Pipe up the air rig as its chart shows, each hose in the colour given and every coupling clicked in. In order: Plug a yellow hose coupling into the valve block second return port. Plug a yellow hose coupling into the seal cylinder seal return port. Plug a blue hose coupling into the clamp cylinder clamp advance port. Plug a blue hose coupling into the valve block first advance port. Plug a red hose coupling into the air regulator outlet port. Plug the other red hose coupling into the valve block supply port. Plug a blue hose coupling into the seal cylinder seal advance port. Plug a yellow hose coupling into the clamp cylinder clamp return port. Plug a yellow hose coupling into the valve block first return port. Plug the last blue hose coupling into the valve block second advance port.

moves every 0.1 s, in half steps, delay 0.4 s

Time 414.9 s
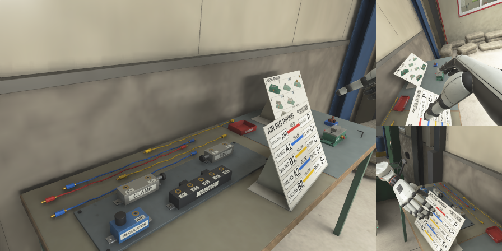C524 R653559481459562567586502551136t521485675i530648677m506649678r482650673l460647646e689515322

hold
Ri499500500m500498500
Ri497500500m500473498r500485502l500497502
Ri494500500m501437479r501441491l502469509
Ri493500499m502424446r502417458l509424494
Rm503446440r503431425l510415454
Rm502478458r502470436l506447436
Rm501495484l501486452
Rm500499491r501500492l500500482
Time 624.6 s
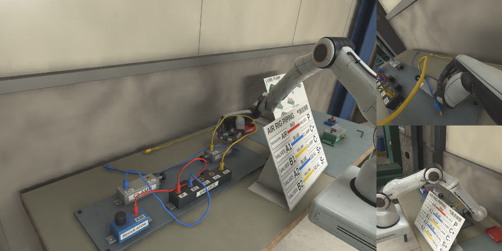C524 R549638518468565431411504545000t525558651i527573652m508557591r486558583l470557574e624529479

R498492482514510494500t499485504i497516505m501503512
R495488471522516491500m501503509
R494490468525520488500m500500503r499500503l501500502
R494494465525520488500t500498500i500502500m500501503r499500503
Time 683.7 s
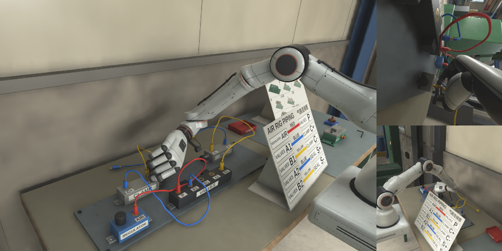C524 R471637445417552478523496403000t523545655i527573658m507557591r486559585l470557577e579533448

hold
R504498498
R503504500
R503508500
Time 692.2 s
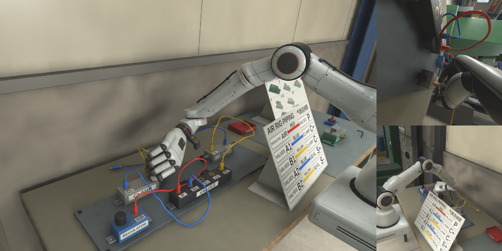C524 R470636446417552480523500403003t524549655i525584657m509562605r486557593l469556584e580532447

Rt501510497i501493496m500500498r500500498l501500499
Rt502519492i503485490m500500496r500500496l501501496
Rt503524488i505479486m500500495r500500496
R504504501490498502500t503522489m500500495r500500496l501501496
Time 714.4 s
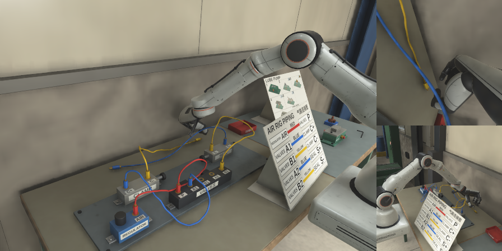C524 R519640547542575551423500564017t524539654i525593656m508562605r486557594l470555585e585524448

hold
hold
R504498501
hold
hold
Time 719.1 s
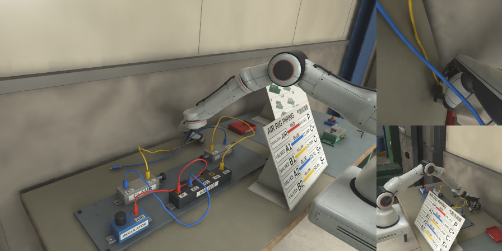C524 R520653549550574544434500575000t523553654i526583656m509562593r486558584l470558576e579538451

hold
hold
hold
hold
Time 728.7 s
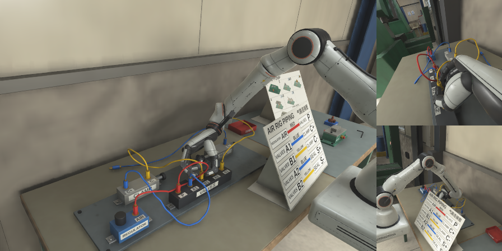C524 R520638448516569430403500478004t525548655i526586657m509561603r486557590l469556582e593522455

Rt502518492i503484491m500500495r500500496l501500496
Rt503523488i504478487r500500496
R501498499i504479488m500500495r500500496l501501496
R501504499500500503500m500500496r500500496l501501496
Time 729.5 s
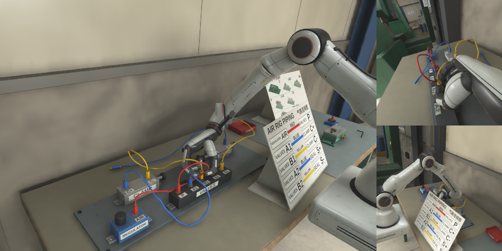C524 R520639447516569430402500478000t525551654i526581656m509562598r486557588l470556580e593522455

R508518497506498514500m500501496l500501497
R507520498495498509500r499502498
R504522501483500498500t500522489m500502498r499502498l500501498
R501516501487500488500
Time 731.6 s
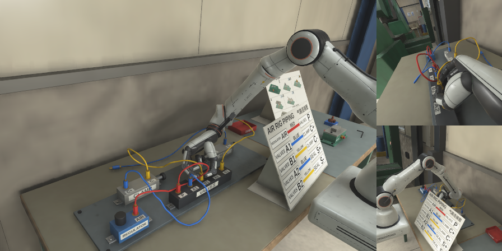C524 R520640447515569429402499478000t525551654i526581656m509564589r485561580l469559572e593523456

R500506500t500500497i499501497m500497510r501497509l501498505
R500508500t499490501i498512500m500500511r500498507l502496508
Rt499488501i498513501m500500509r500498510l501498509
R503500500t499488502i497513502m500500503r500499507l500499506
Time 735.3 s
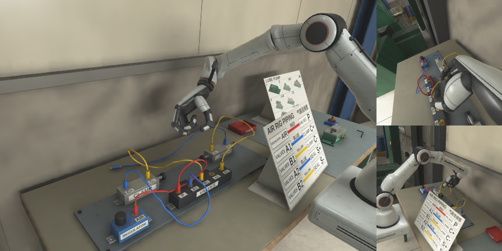C524 R512603463528569434405528489017t524540654i524594656m509562605r486557594l470555584e598512449

R458492505522520476500
R458494505522522479500
R456494503523522481500
R455494505523522483500
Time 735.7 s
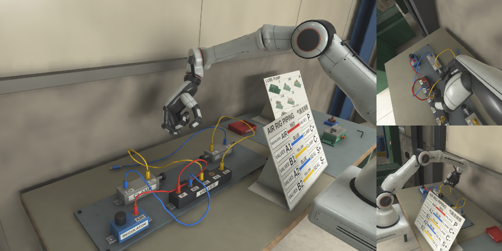C524 R504602464536569437413550505017t524540654i524594656m509562605r486557594l470555584e591516447

R455494505523522486500
R455496505526524489500
R455496505527526492500
R452496505525526496500
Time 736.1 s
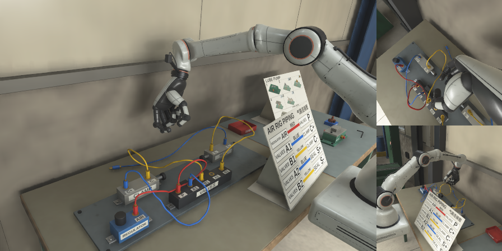C524 R494601466537572442425561527017t524540654i524594656m509562605r486557594l470555584e585520444

R452498505527526500500
R452500505527526503500
R451500503527526506500
R449502505526524510500
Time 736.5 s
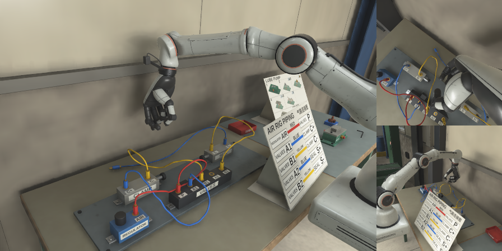C524 R483601468533579449438559552017t524540654i524594656m509562605r486557594l470555584e579526440

R448504504526524516500
R449506505523524519500
R448510504522524523500
R446514505519522526500
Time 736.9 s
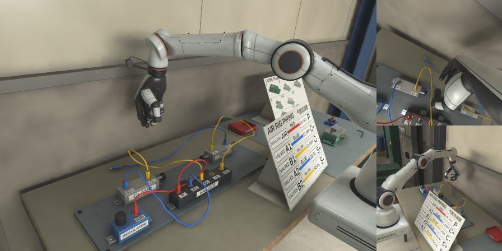C524 R469602470519590461451543576017t524540654i524594656m509562605r486557594l470555584e574529433

R452520505517520529500
R455526505514518532500
R458534505510516536500
R463542504506512538500
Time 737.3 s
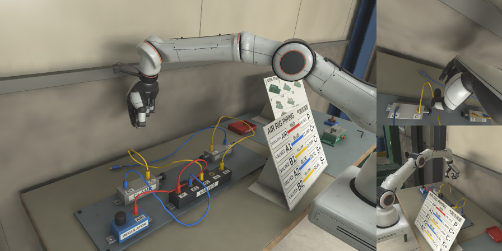C524 R458605471502596473459526588017t524540654i524594656m509562605r486557594l470555584e573528429

R468550506504510539500
R472558504503510538500
R477570501501508531500
R483582501501506523500
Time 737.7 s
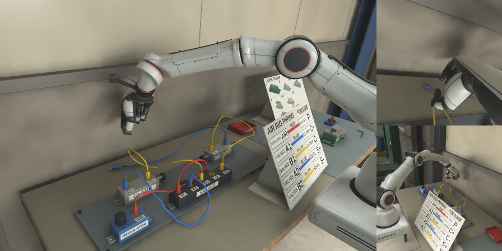C524 R446611473477596482467510594017t524540654i524594656m509562605r486557594l470555584e573525426

R493584505
R503580508
R511574515500500503500
R513566518
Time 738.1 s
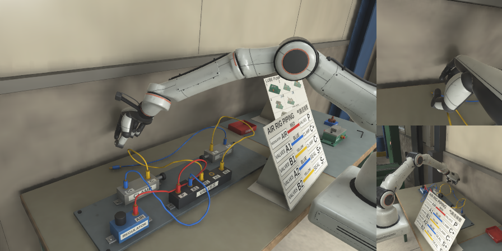C524 R438624474454587485471501596017t524540654i524594656m509562605r486557594l470555584e573527426

R515560516
R512548514
R510528509
hold
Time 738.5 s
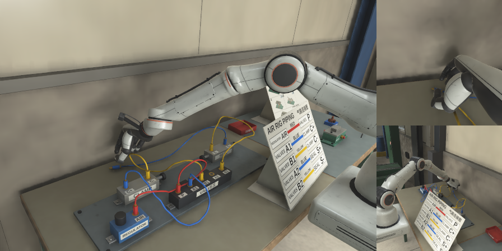C524 R437641476451586485472500596017t524540654i524594656m509562605r486557594l470555584e569536428

R503496500
hold
R501500499
R494508497
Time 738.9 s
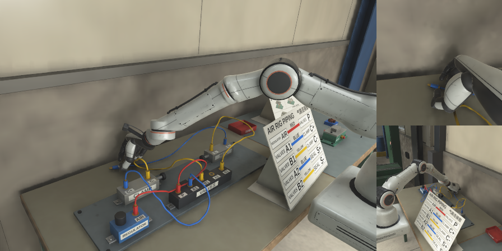C524 R439650479451586485472500596017t524540654i524594656m509562605r486557594l470555584e567541430

R486516495500498500500
R487520496
R493516499
R500514500
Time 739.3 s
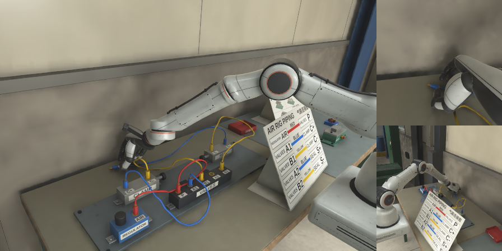C524 R439650478451586486472500596017t524540654i524594656m509562605r486557594l470555584e567541430

R501512499
R504510498
hold
hold
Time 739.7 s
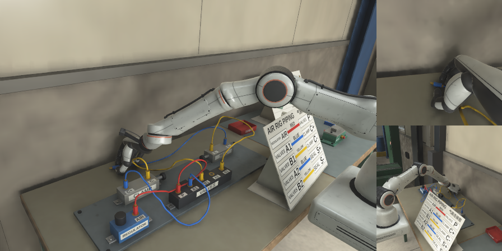C524 R436654478451586485471500596017t524540654i524594656m509562605r486557594l470555584e565547430

Rt500504501i501496501
hold
Ri500496501
Rt499502500i500496500
Rt499502500i500495500
Rt499503500
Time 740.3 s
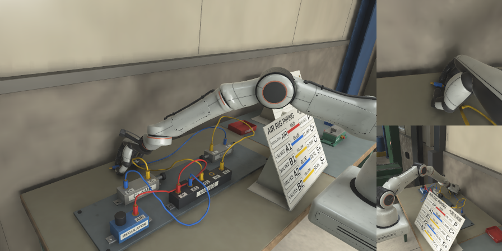C524 R436655478451586485471500596015t525540654i525592656m509562605r486557594l470555584e565548430

Ri500496501
R504508501t498503501i500496501
Rt498504501i500496501
Rt499504500i501496500
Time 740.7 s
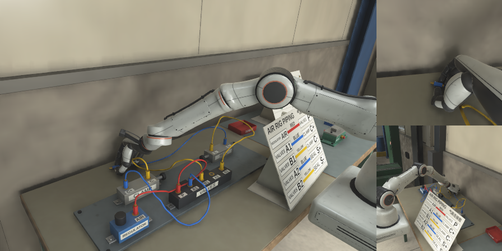C524 R436655478451586485471500596008t526544654i525585656m509562605r486557594l470555584e565548430

Rt499504500i501495500
Rt499503498i500496498r500500499
Rt500512495i502488494m500500496r500500496l500501497
Rt501521490i504481488m500499495l501500496
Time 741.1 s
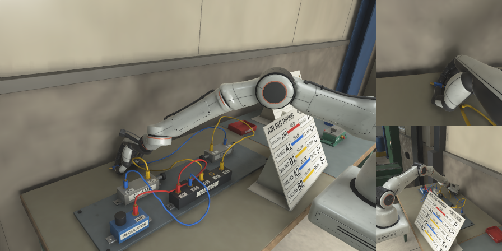C524 R436655478451586485471500596003t526547655i526582657m509562605r486557594l470555584e565548430

Rt502523489i505479487r500500496l501501496
Ri504480488m500500495r500500496l501501496
Rm500500495r500500496
Rt501523489r500501496l500501497
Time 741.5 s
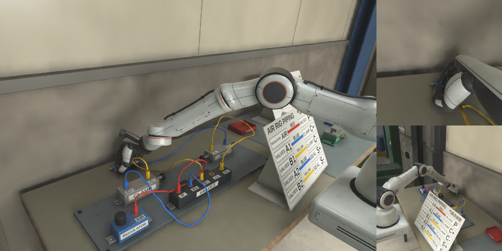C524 R436655478451586485471500596000t526549654i526579656m509562604r486557593l470556584e565548430

Rm500500496r500501496l500501497
Rm498496495
Rm498496495
hold
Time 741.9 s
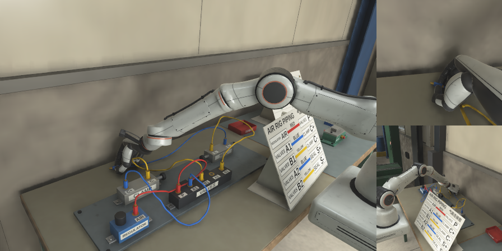C524 R436655478451586485471500596000t526550654i527578655m509561597r486557587l470557578e565548430

Rm500499499
hold
hold
hold
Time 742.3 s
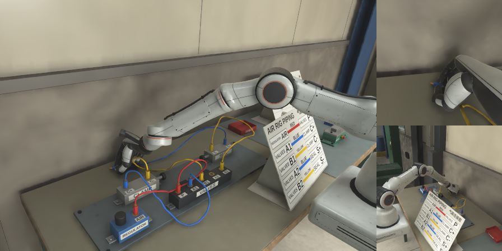C524 R436655478451586485471500596000t526550654i527578656m508558592r486558583l470558575e565548430

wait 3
R504488498
R504462498501502501500
R504424496504504501500
R508398491506504500500
R514386488507502498500
R521384489510500495500
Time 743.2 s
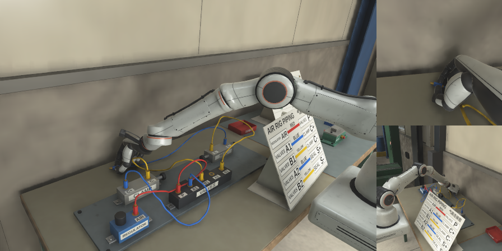C524 R436655478451586485471500596000t526550654i527578656m508557591r486558583l470558575e565547430

R526386489515498492500
R533390487519496488500
R549398485523494483500
R563412482526492481500
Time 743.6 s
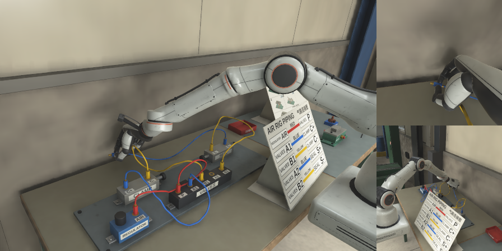C524 R437636476450586490474496596000t526550654i527578656m508557591r486558583l470558575e569534426

R574432479527492476500
R578450480527492471500
R580466478526492469500
R581476480524494468500
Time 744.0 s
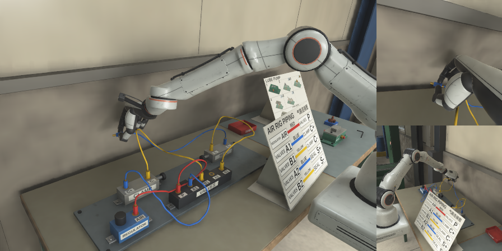C524 R444613475457590501471485594000t526550654i527578656m508557591r486558583l470558575e577517421

R583482481523494467500
R583486481521494465500
R583492481521494465500
R581496480520494464500
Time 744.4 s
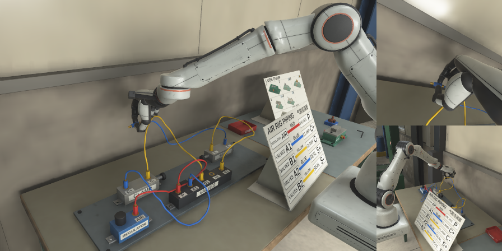C524 R461601471473595518461472588000t526550654i527578656m508557591r486558583l470558575e587505415

R581498482520494464500
R581500482520494464500
R580504484518494462500
R577508484517496464500
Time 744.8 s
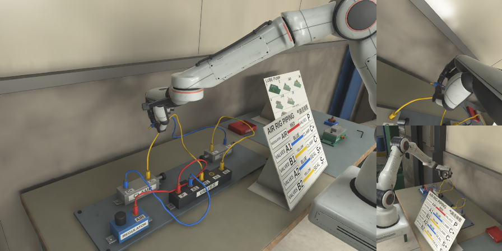C524 R481598467496594535449468580000t526550654i527578656m508557591r486558583l470558575e596497409

R576512486517496464500
R574516484515496463500
R572520484514494461500
R570526486514494461500
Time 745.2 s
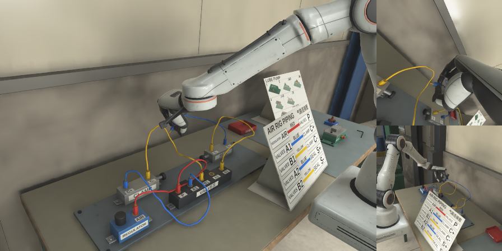C524 R497598465514587547438470573000t525550654i527578656m508557591r486558583l470558575e599494407

R567532489514494461500
R563542487514494461500
R559554489513494463500
R552562491510494466500
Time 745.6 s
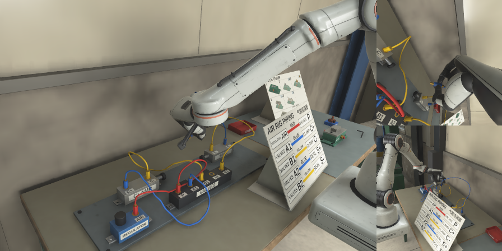C524 R513601462533575558429479567000t525550654i527578656m508557591r486558583l470558575e601493404

R532562494506496476500
R513552498
R503530500500500497500
hold
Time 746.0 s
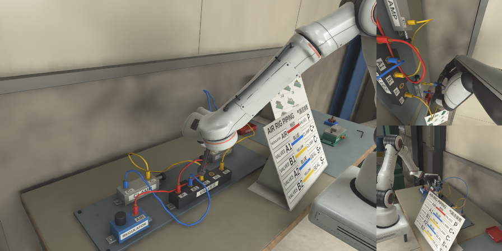C524 R528611460549554568421495561000t525550654i527578656m508557591r486558583l470558575e594498401

hold
hold
R503498500
hold
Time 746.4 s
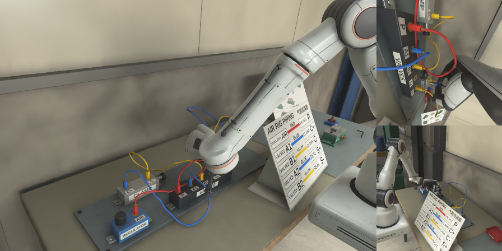C524 R531620460552549570420500560000t525550654i527578656m508557591r486558583l470558575e589502400

hold
hold
hold
hold
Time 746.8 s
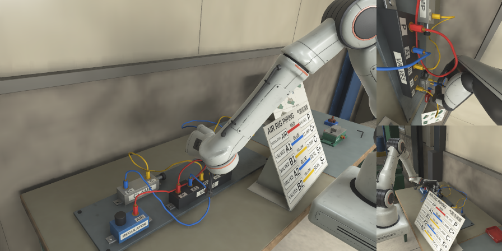C524 R531620459552549570420501560000t525550654i527578656m508557591r486558583l470558575e589502400

hold
hold
hold
hold
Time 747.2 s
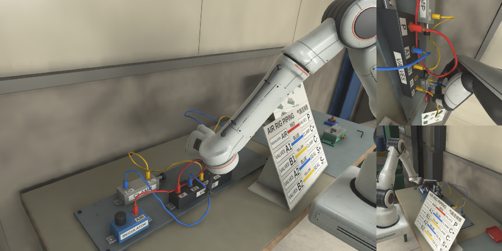C524 R531620459552549570420501560000t525550654i527578656m508557591r486558583l470558575e589502400

hold
hold
hold
hold
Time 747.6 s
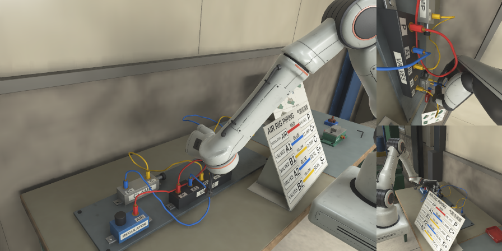C524 R531620459552549570420501560000t525550654i527578656m508557591r486558583l470558575e589502400

hold
hold
hold
R504518501504500504500
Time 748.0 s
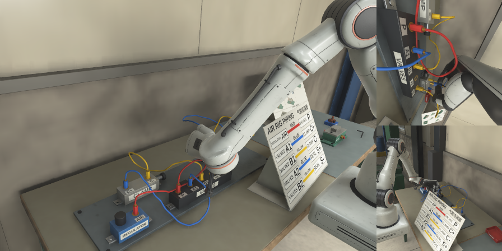C524 R531620459552549570420501560000t525550654i527578656m508557591r486558583l470558575e589502400

R504536501507500507500
R504548501507500507500
R503546503506500508500
R504536504505500507500
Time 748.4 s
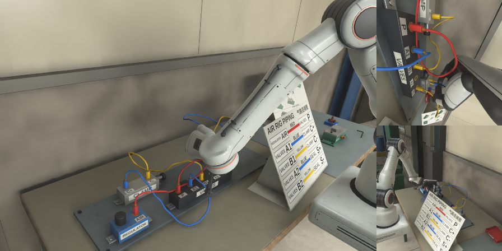C524 R531620459552549570420501560000t525550654i527578656m508557591r486558583l470558575e589502400

R503524503
R503518500501500501500
R503516500
R503516500
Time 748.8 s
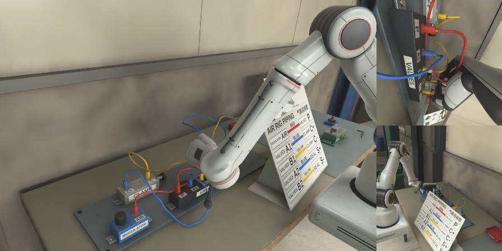C524 R531629460550548572420493560000t525550654i527578656m508557591r486558583l470558575e583508399

R501514501
hold
hold
hold
